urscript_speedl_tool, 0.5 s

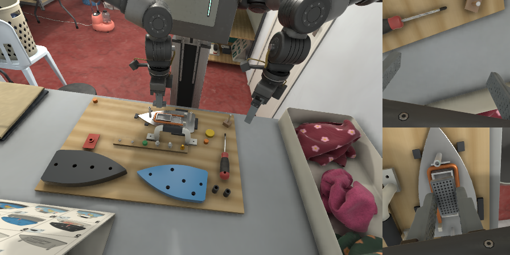R -65 481 536, 0 100 0, 0 0 100, 26. L 261 403 449, 0 100 0, 60 0 80, 110. Camera 1367, 8 75 65, 99 -11 0

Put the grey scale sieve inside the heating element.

speedl(in_tool([-0.018, -0.007, 0.094, 0.00, -0.01, 0.08]), a=5) # right
rq_move(208) # right
speedl(in_tool([0.000, 0.000, 0.000, 0.00, 0.00, 0.00]), a=5) # left
rq_move(0) # left
